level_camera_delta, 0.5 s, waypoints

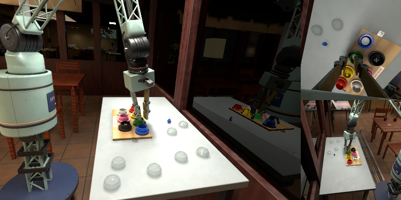R -18 340 778, 11 98 19, -83 20 -52, 26. Base. Camera 385, 2 31 95, 100 -7 0

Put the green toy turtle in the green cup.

R501490502500500500500 B500500500
